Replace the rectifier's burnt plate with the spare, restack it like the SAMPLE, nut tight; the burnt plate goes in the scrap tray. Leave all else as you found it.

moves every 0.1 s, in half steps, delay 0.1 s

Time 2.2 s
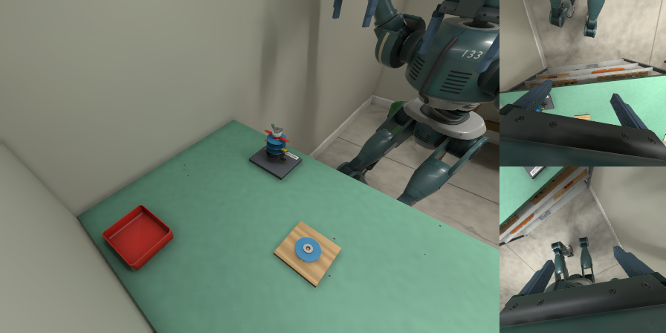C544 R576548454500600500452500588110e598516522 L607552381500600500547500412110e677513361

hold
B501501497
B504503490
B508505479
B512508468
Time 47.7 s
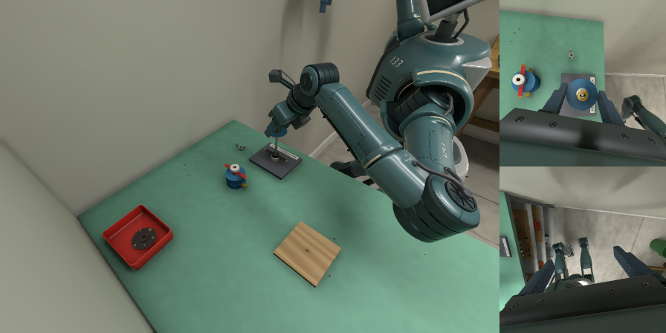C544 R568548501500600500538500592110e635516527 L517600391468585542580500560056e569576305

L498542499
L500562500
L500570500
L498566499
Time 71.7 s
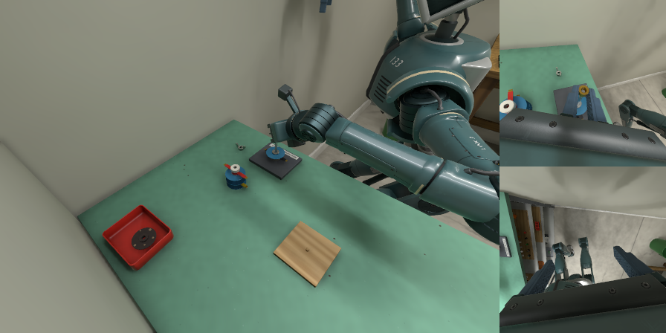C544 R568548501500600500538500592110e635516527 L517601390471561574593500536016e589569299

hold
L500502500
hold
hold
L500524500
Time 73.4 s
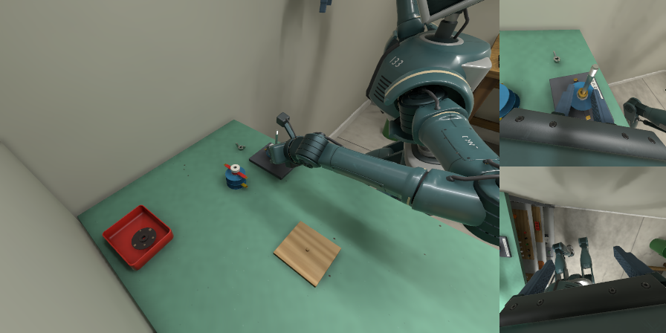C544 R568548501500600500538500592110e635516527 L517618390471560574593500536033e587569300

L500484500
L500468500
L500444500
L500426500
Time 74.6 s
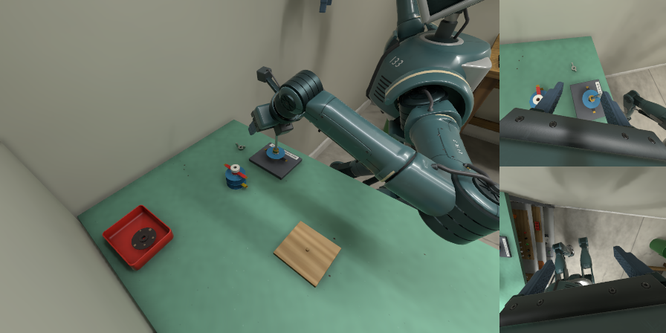C544 R568548501500600500538500592110e635516527 L505594382476580555591500540076e569575305

L443520463468494486500
L445526464468494486500e434520543
L450536467468494486500
L458542470468494486500
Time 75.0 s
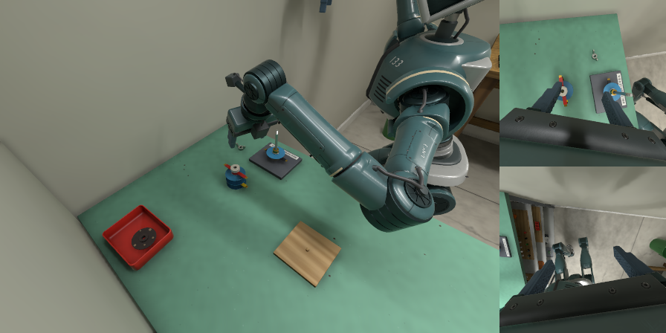C544 R568548501500600500538500592110e635516527 L494597375483591537590499544076e557580312

L469552475467494485500
L480554480468494484500
L491544485469492485500
L499530490471494486500e474500528
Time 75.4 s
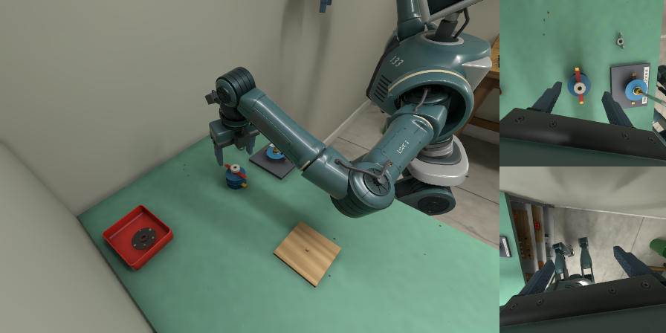C544 R568548501500600500538500592110e635516527 L487609369495599511587499549076e545583322

L501514496482496491500e482496520
Le493494507
hold
hold
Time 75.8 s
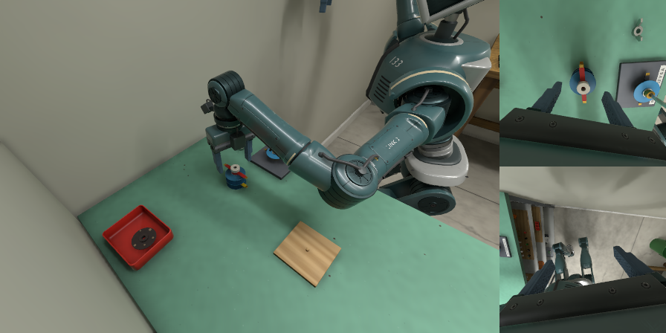C544 R568548501500600500538500592110e635516527 L487612368500600500586500551076e543582325

L502516501
L502532501
L500552500
L497564501
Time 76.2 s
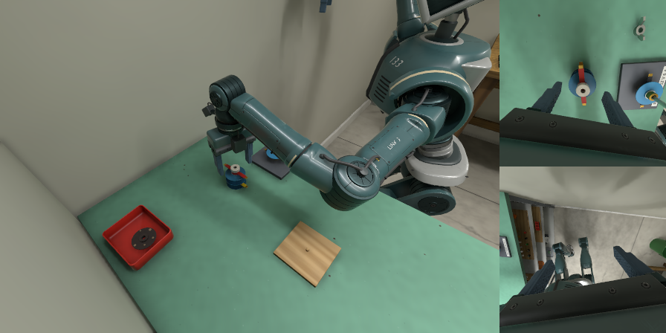C544 R568548501500600500538500592110e635516527 L487615368500600500586500551076e544583324

L499564502
L500552500
L500532500
L500518500
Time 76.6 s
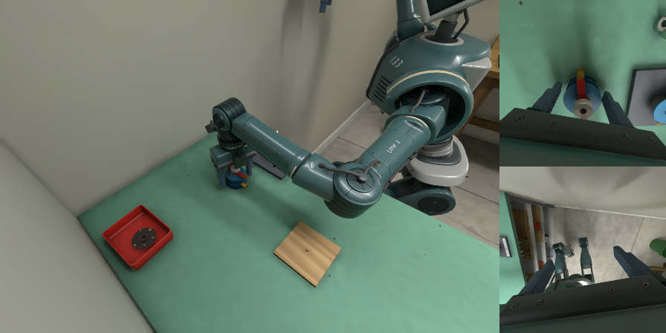C544 R568548501500600500538500592110e635516527 L487628368500600500586500551076e546586323

hold
hold
L500500500500500500473
hold
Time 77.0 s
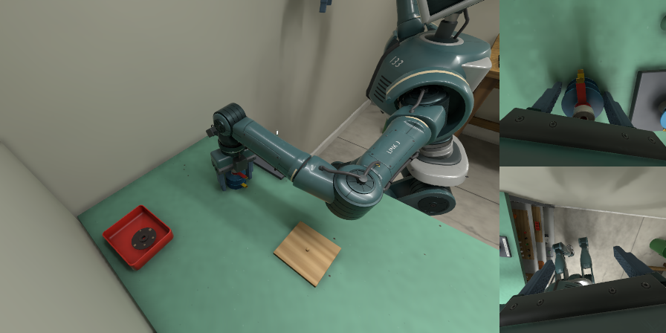C544 R568548501500600500538500592110e635516527 L487630368500600500586500551074e546587322

hold
hold
hold
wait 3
L500488500
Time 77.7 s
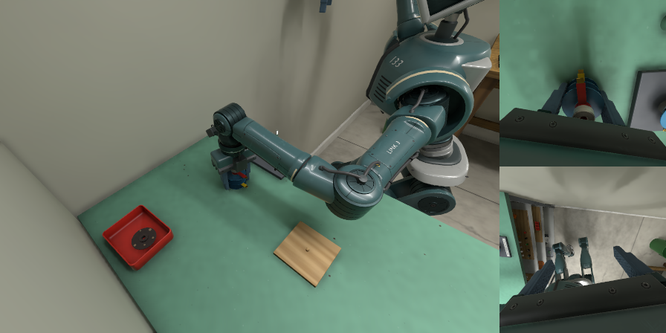C544 R568548501500600500538500592110e635516527 L487630368500600500586500551057e546587322

L500470500
L503440502
L508418505
L518404512
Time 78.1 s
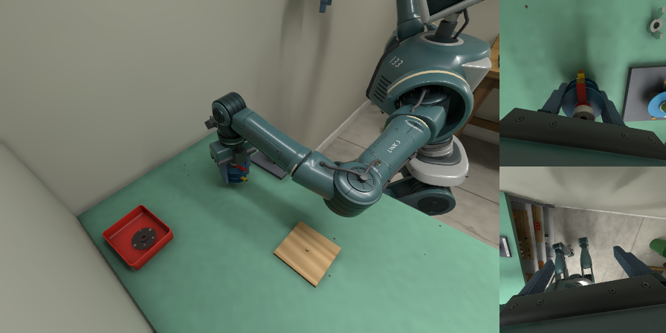C544 R568548501500600500538500592110e635516527 L488621368500600500586500551057e545585323

Re502500501 L530400520e489462510
Re502500501 L547408531e495450504
Re500500500 L562420543e499448502
L576446552498500499500e503456499
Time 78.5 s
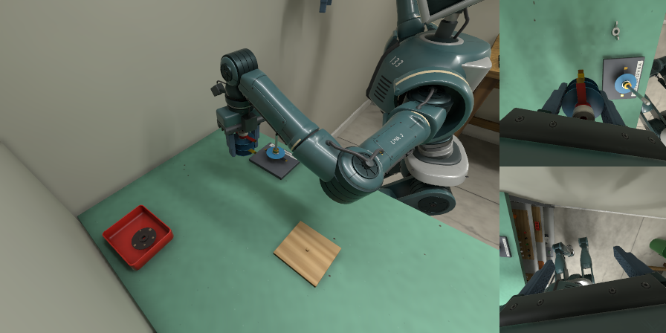C544 R568548501500600500538500592110e635516527 L495601374500600500586500551057e543577324

L584466558e507458497
L581488555e506466499
L571502549e502482501
L547514533
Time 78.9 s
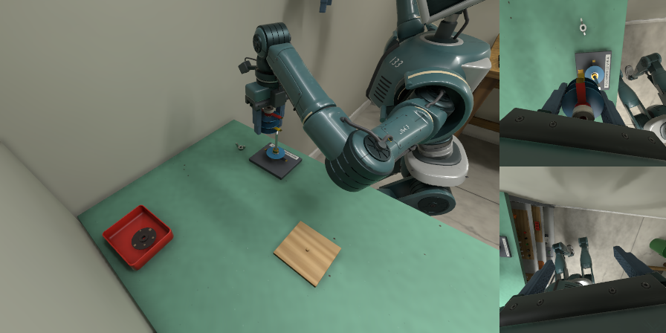C544 R568548501500600500538500592110e635516527 L514595387500600499586501551057e544568324

L522518517
L507512507
hold
hold
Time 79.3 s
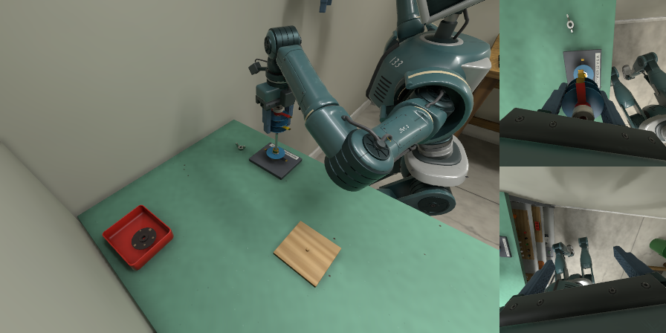C544 R568548501500600500538500592110e635517527 L517597389500600500586500551057e544568324

hold
L500504500
L501508503
L501510503
L502510501
